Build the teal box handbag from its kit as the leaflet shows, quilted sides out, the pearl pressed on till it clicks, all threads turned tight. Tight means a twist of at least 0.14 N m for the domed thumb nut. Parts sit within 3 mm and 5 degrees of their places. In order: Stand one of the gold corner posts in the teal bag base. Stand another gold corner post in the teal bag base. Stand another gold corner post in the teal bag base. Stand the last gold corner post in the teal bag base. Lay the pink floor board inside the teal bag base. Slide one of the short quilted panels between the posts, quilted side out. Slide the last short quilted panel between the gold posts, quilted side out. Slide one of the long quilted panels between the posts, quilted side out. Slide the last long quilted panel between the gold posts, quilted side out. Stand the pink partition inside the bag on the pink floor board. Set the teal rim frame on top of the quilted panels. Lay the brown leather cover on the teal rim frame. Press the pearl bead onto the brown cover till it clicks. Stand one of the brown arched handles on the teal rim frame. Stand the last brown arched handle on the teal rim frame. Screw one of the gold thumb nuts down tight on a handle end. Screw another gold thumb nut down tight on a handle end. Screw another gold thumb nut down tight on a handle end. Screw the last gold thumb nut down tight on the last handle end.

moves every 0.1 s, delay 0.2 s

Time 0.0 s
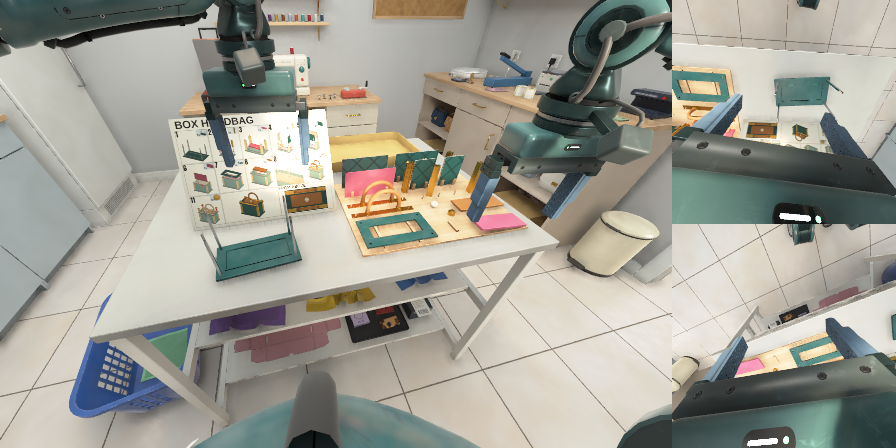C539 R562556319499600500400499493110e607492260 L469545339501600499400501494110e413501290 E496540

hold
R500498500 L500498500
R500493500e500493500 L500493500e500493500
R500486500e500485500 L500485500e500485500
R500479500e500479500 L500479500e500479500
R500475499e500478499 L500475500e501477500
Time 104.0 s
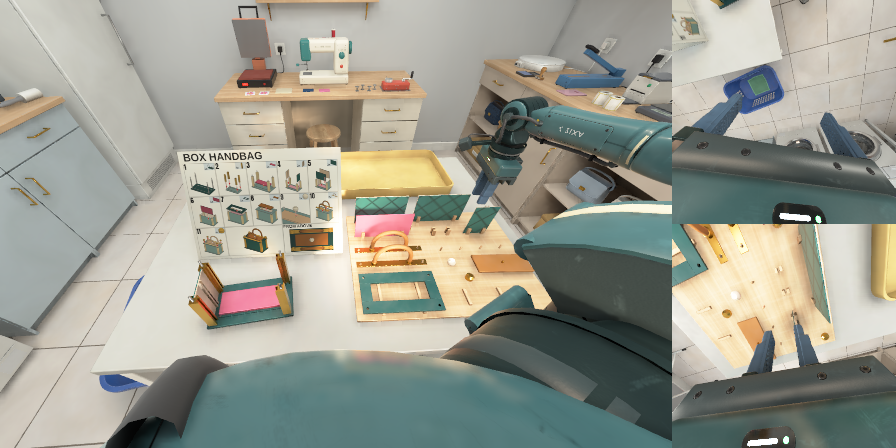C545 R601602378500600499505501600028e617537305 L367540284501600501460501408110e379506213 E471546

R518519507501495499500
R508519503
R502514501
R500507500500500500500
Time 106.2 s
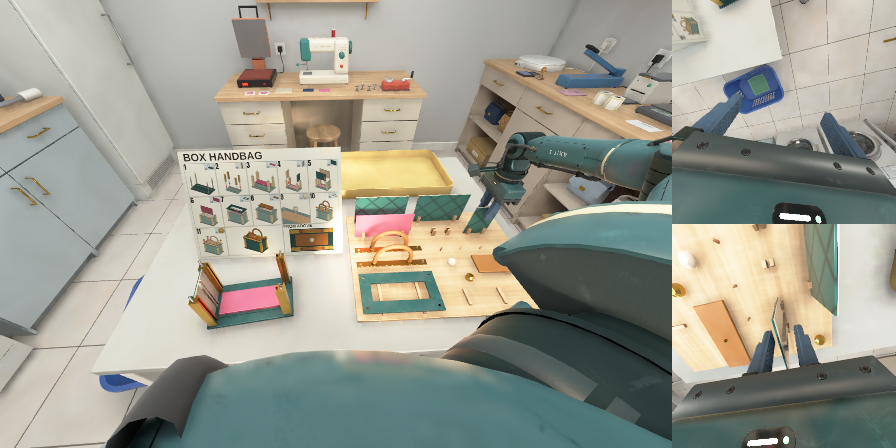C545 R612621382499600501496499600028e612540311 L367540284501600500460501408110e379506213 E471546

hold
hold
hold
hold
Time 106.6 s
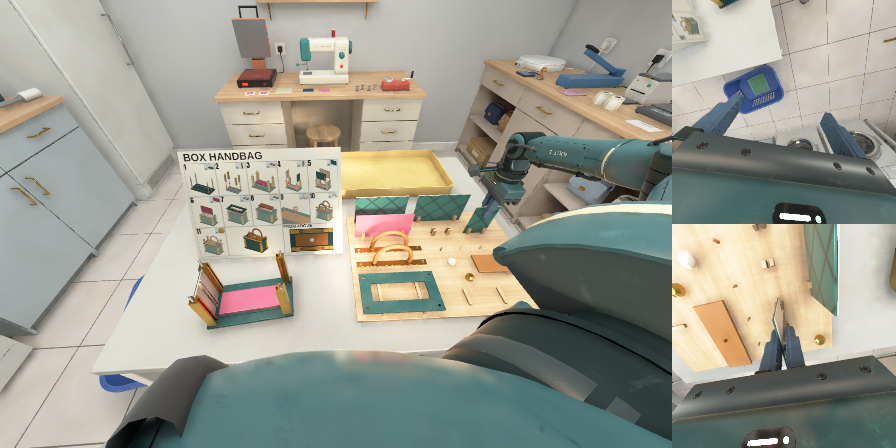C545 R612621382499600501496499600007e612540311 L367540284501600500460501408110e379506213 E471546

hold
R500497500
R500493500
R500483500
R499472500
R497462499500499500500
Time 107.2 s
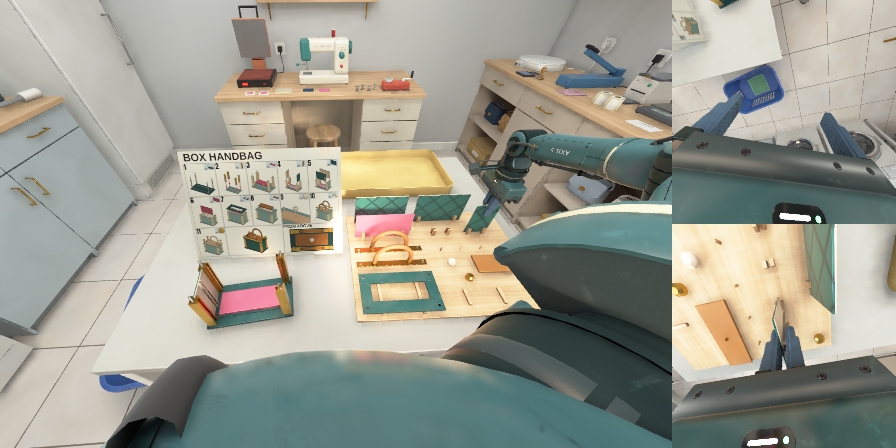C545 R612619382499600501496499600007e613540311 L367540284501600500460501408110e379506213 E471546

R492458498500497500500
R482456494500493500500
R470457490500490500500
R457461486499486500500
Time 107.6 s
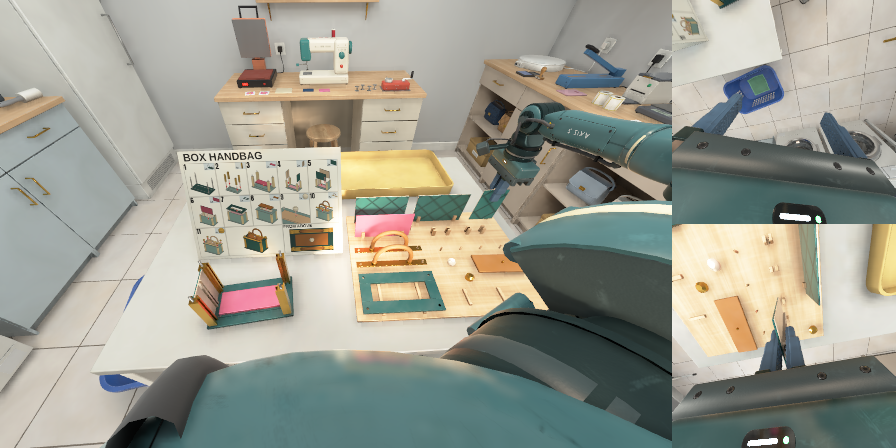C545 R610603381499600501492499600007e615537307 L367540284501600500460501408110e379506213 E471546

R448467483499483500500
R443479482499481500500
R442490481500480501500
R441497479500480501500
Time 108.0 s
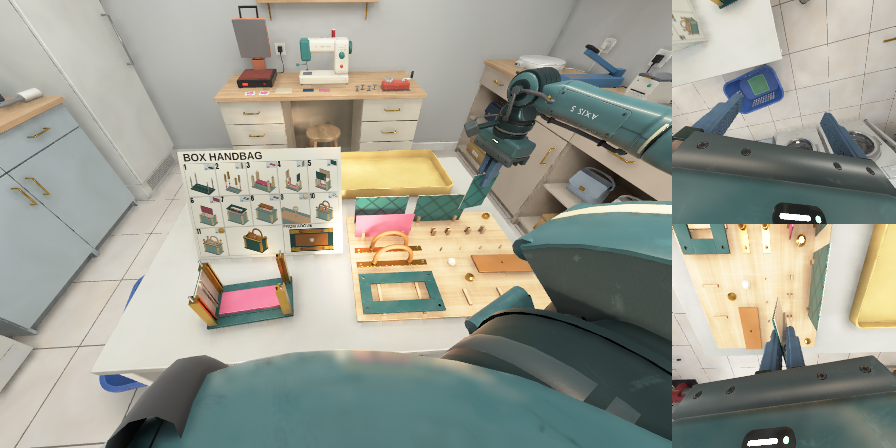C545 R591587375500600501471499596007e617536304 L367540284501600500460501408110e379506213 E471546

R441499479499480501500
R441500479499480500500
R442501479499480500500
R443501478500481500500e483499522 Le500500500
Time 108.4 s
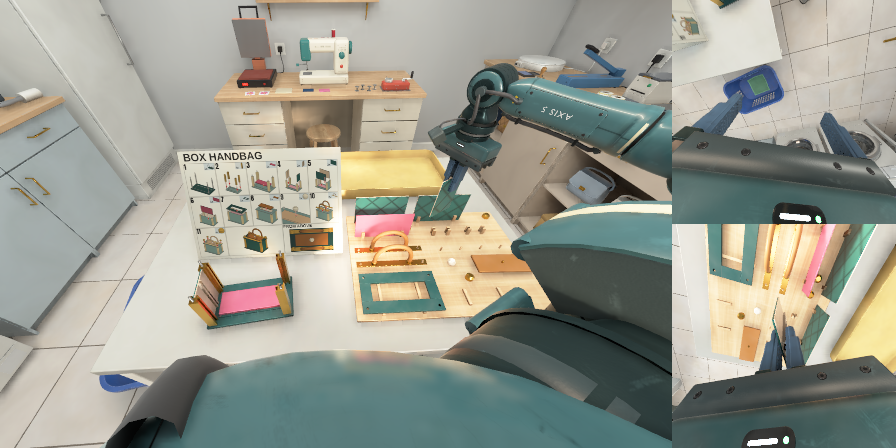C545 R567586367499600501445499583007e615536307 L367540284501600500460501408110e379506213 E471546

R443501478500481501500
R443499478500480501500
R443500477499480500500
R443500477500481500500
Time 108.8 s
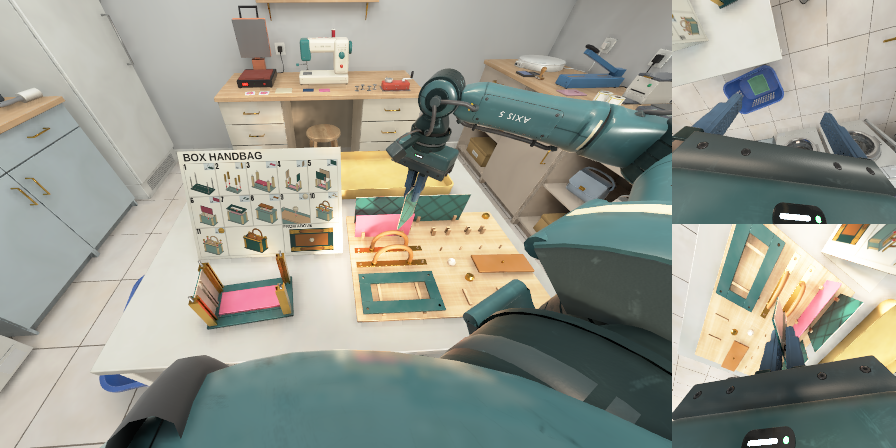C545 R543586357499600501423499564007e608536316 L367540284501600500460501408110e379506213 E471546

R444501477500481500500
R444500476500480500500e459499528
R444500476500480500500e454497526
R444500476500481500500e450498524
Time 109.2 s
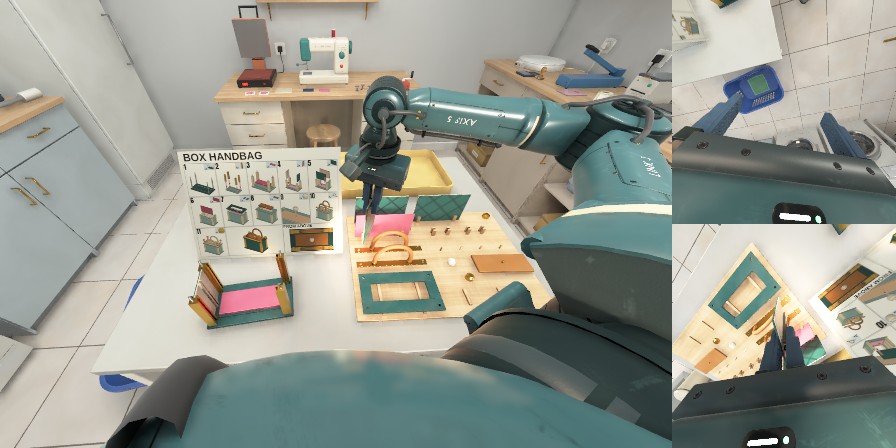C545 R519586347500600500408500540007e594537329 L367540284501600500460501408110e379506213 E471546

R444500476500481500500e447499520
R445499476500481500500
R446499476500481501500
R451500478500482501500
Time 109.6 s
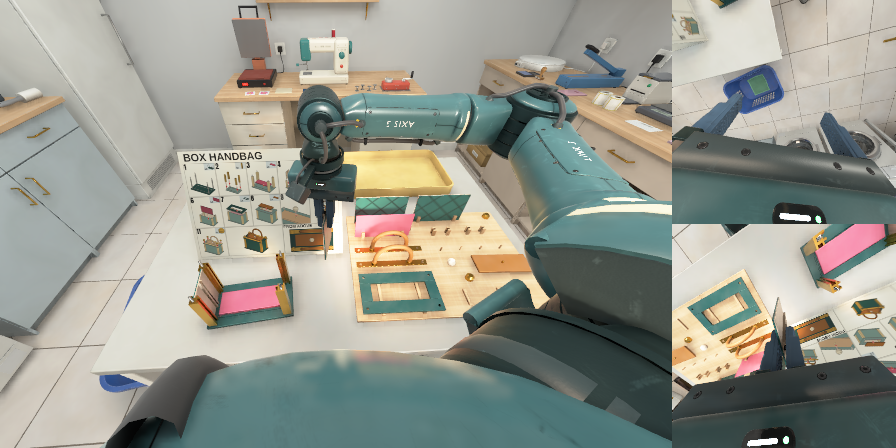C545 R495586337501600500401500512007e573536339 L367540284501600500460501408110e379506213 E471546

R458501481500485500500
R471504486500490500500
R482507491500494500500
R492510496500497501500
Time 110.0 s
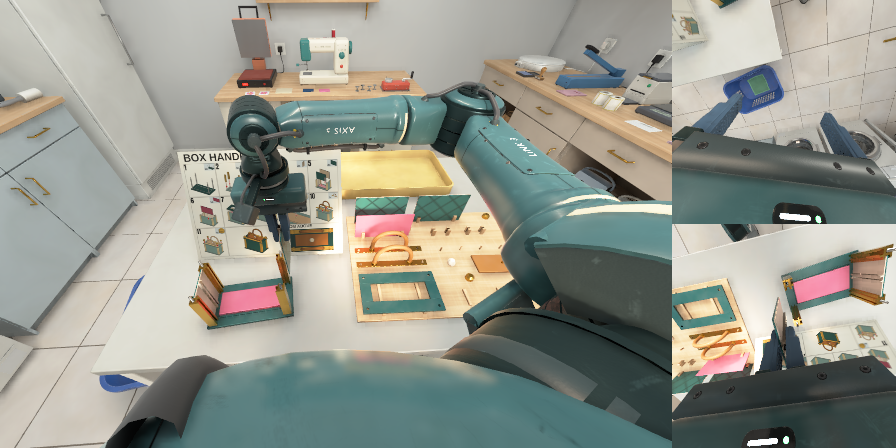C545 R475586328501600500401501488007e551536342 L367540284501600500460501408110e379506213 E471546

R498511499
R500507500
hold
R500500500
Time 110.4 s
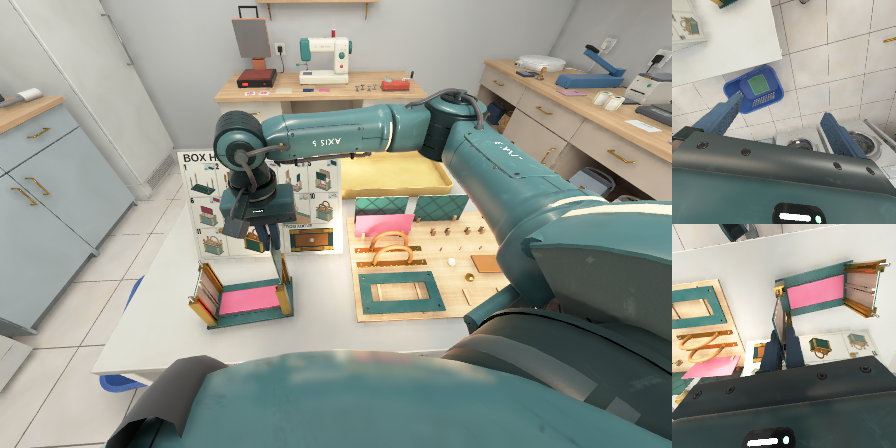C545 R472591327500600501401500484007e546538342 L367540284501600500460501408110e379506213 E471546

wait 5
R500500500
R500502500499499500500
R499504500
R499505501
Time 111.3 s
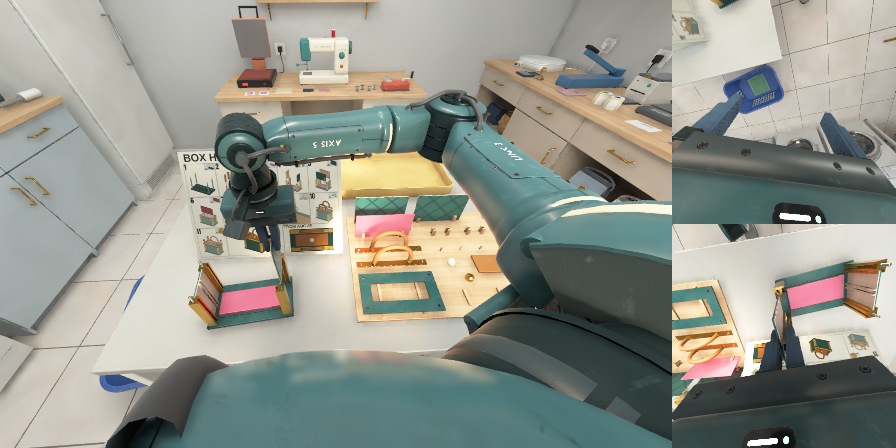C545 R472591327500600500401500484007e546539342 L367540284501600500460501408110e379506213 E471546

R500505500
R500505500
R500506500
R500506500
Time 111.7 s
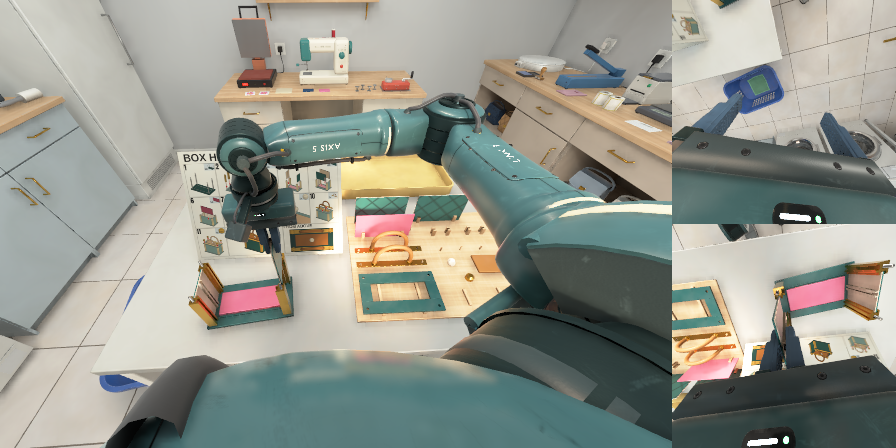C545 R472593327500600500401500483007e546540342 L367540284501600500460501408110e379506213 E471546

R500505500
R500504500
hold
R500501500
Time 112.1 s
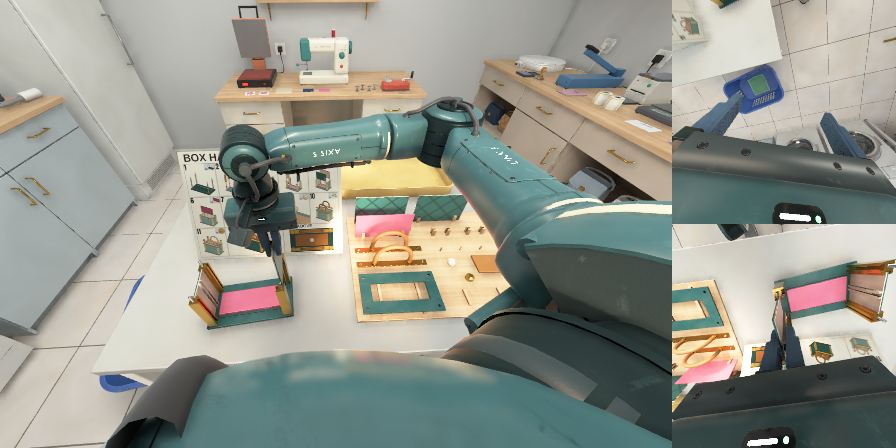C545 R472595327500600500401500483007e546541342 L367540284501600500460501408110e379506213 E471546

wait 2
R500503500
R500507500
R500514500
R500521500
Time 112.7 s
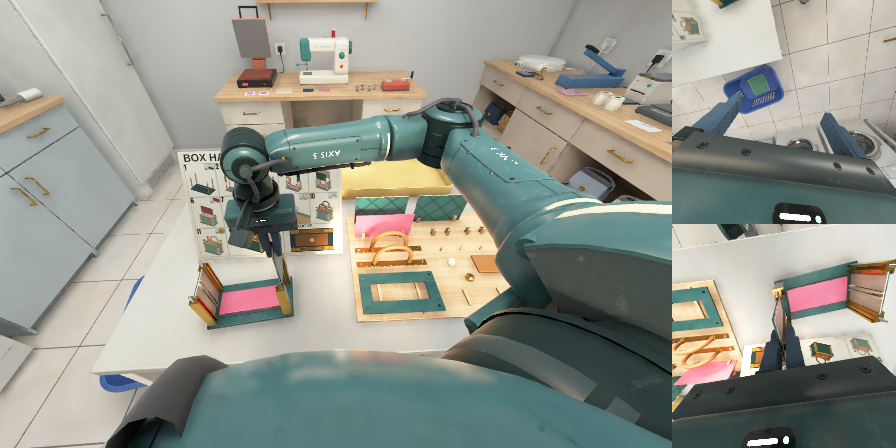C545 R472596327500600500401500483007e546541342 L367540284501600500460501408110e379506213 E471546

R500525500
R500527500
R500527499
R500527499
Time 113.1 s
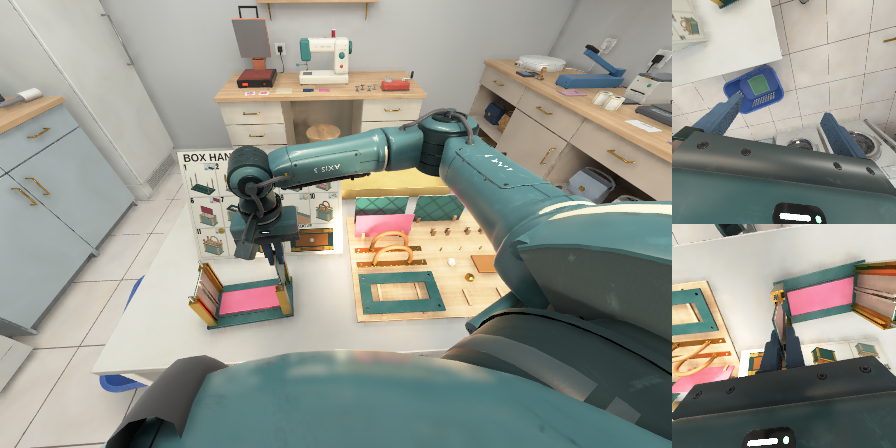C545 R472604327500600500401500483007e546545341 L367540284501600500460501408110e379506213 E471546

R500526500500500500500
R500524500
R500516500
R501509500
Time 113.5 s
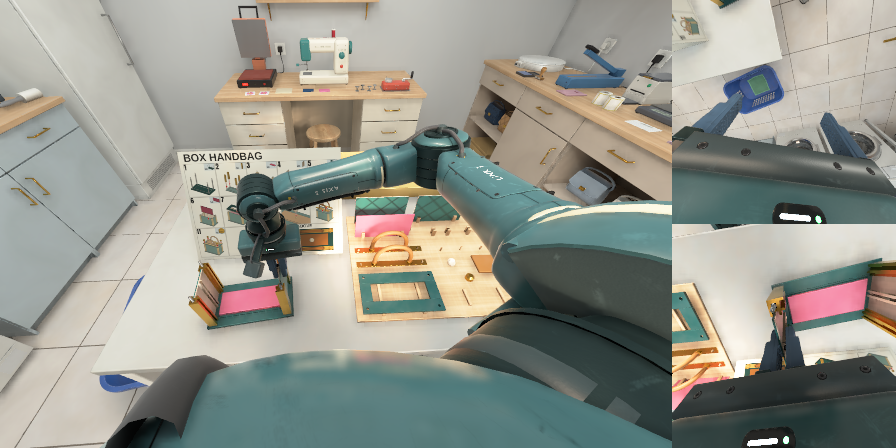C545 R472616327500600499401500483007e545551340 L367540284501600500460501408110e379506213 E471546

R500503500
R500501500
hold
hold
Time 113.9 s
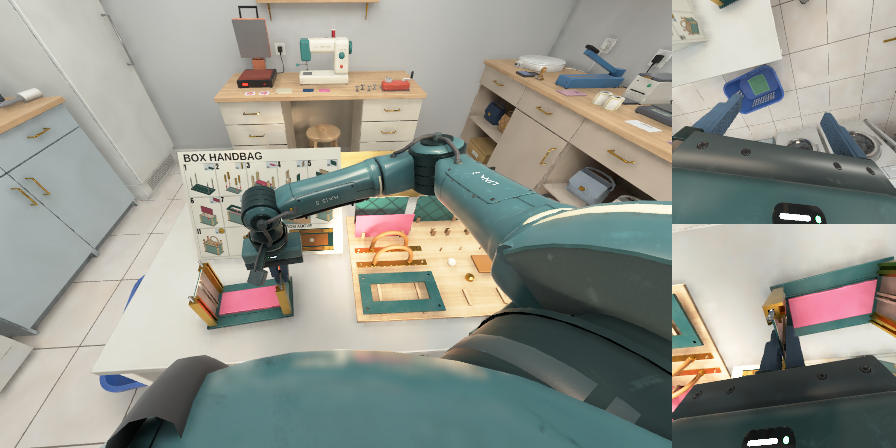C545 R472620327500600499401500484007e545553340 L367540284501600501460501408110e379506213 E471546

R500501500500500500513
hold
hold
R500500500
hold
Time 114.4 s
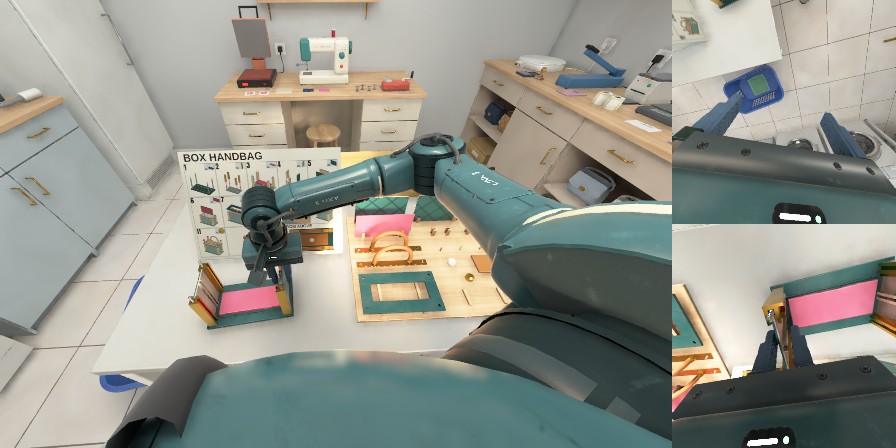C545 R472621327500600499401500484020e545553340 L367540284501600500460501408110e379506213 E471546

hold
R500496500
R500490500
R500478500
R500468501500501500500e502480504
R502464502500503500500e503478504
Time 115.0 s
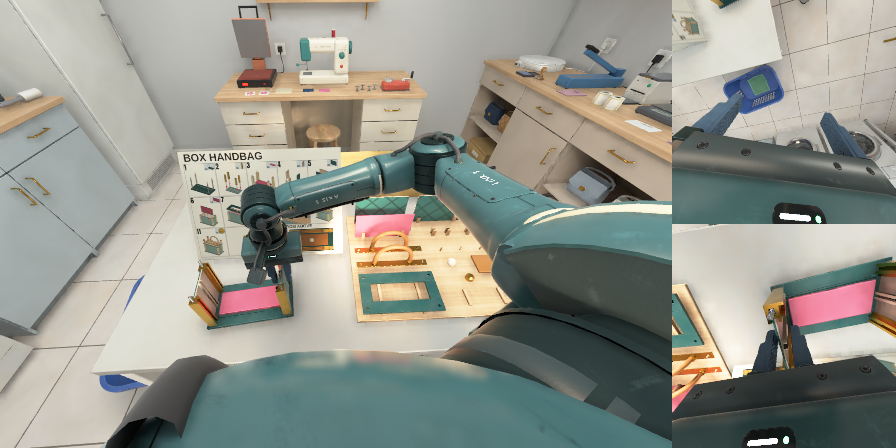C545 R472619327500600499401500483020e545553340 L367540284501600500460501408110e379506213 E471546

R504466503500508500504e506482503
R508477508500517500500e509492501
R513489513499526499500e516495501
R517497517499534500500e519499500
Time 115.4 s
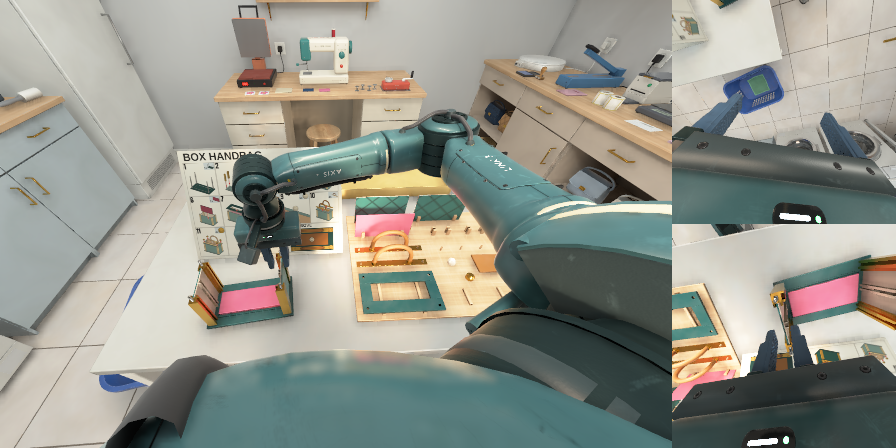C545 R473604327500600500401500489024e547544342 L367540284501600500460501408110e379506213 E471546

R519500519500538500500
R520500519500540500500
R521500519500541500500
R521500520500541500500
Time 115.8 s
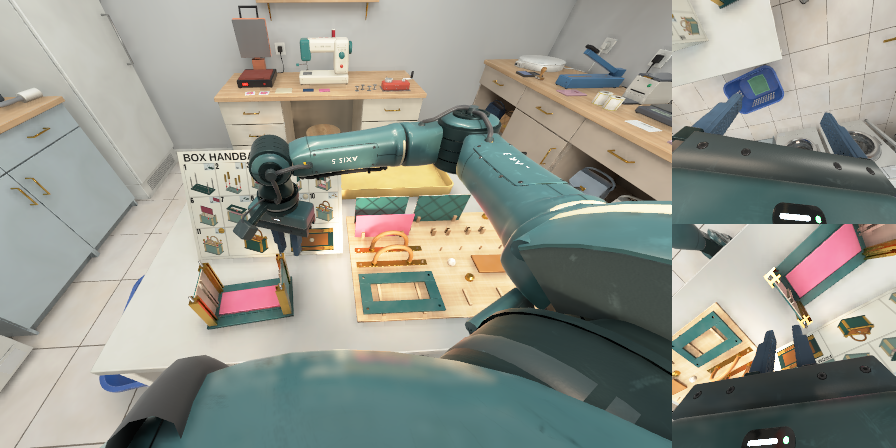C545 R479602334499600499406500534024e554544341 L367540284501600500460501408110e379506213 E471546

R521500520500541500500
R521500520500541500500
R520500520500541500500
R520500520500541500500
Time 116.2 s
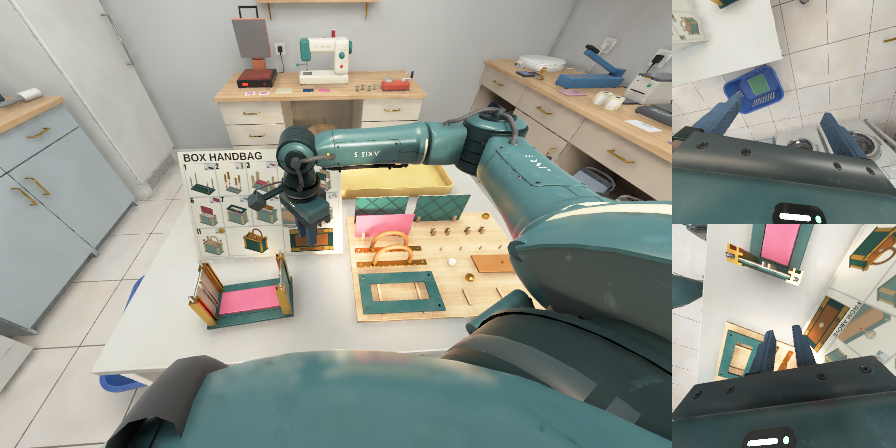C545 R488602342499600499442500581024e564544340 L367540284501600500460501408110e379506213 E471546

R520501519500541500500
R521501519500541499500e515498496
R521500520500541499500e515495496
R520499520501541500500
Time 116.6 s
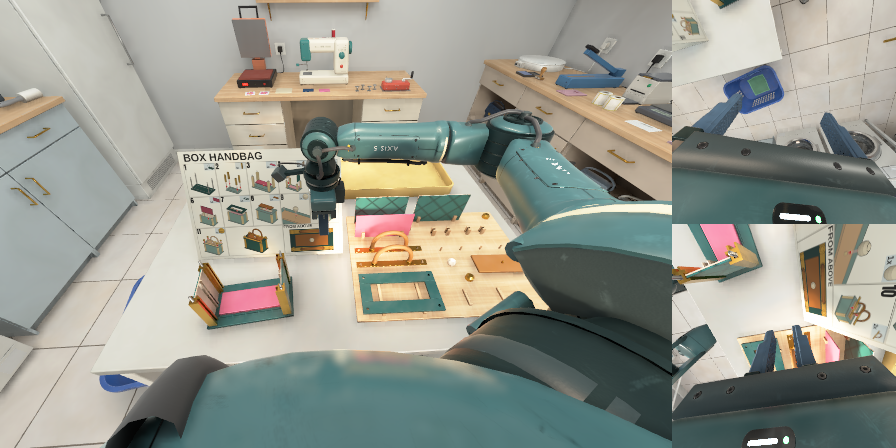C545 R497602351498600499499501600024e572545338 L367540284501600500460501408110e379506213 E471546

R520500519501541500500
R520500520500541500500
R521500520500541500500
R521500520500541500500
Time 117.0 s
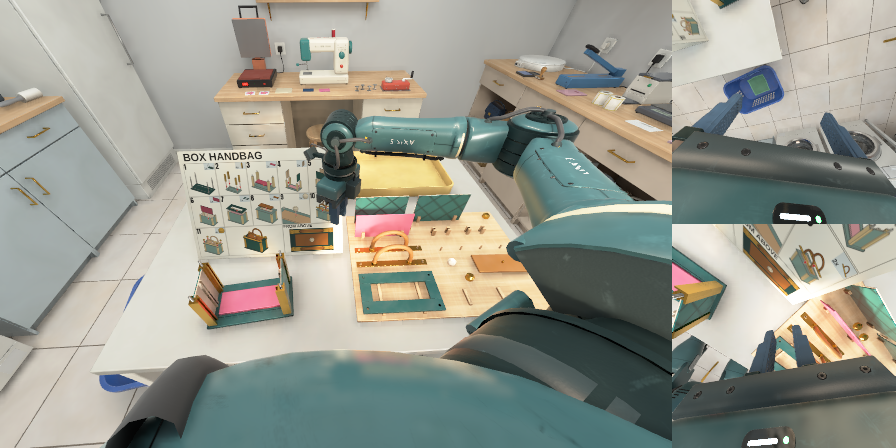C545 R506601359499600501556500583024e578543337 L367540284501600500460501408110e379506213 E471546

R521500519500541500500
R520500519500541500500
R520500520500541500500
R520500520500540500500
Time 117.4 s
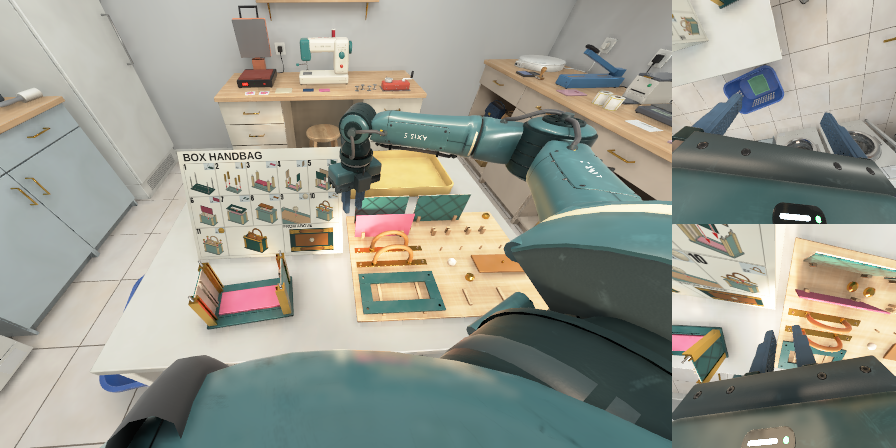C545 R514602367499600500593501536024e583544335 L367540284501600501460501408110e379506213 E471546

R521500519500541500500
R521500519500541500500e505496498
R521500520500541500500
R520500520500541500500
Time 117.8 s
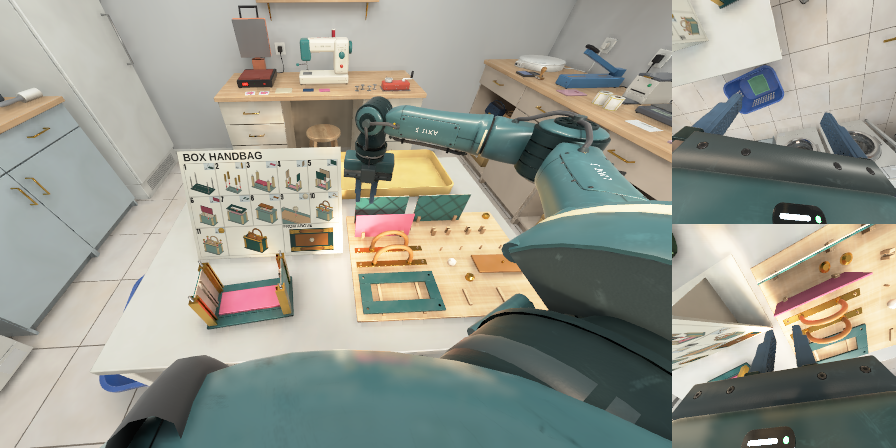C545 R523602376499600500597501477024e586544333 L367540284501600500460501408110e379506213 E471546

R520500520500541500500
R521500519500541500500
R521500519500540499500
R519501518500537499500
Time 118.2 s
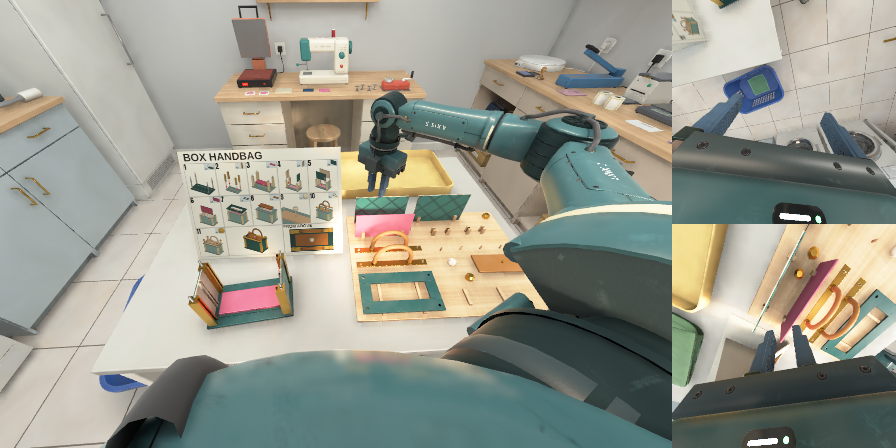C545 R532602384499600500567501426024e587543332 L367540284501600500460501408110e379506213 E471546

R516503516501533500500
R512512511501524500500
R508519507500515500500
R503519503500507500500
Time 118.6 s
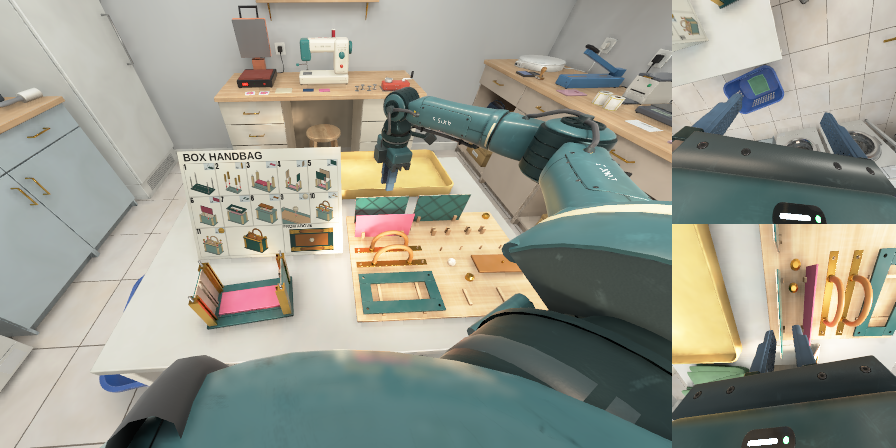C545 R540602392500600500518500402024e587544333 L367540284501600500460501408110e379506213 E471546

R501514501
R499507500
hold
hold
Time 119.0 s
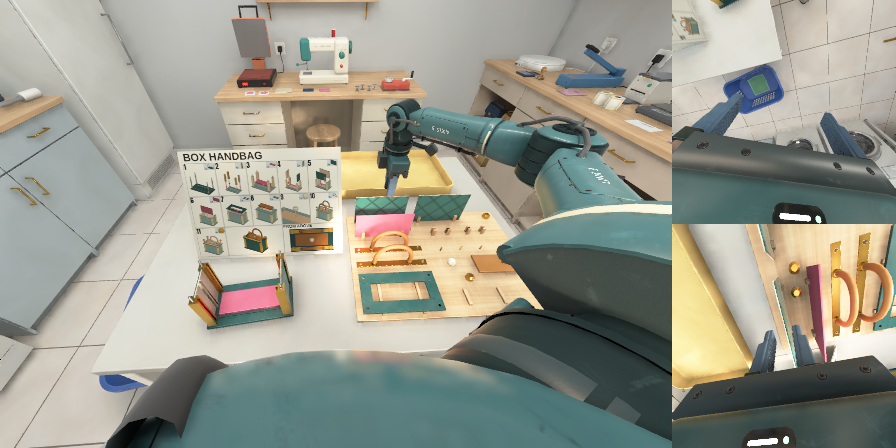C545 R542609393500600500504500400024e586546333 L367540284501600500460501408110e379506213 E471546

hold
hold
R500502499
R500506499
R500513499499499500500
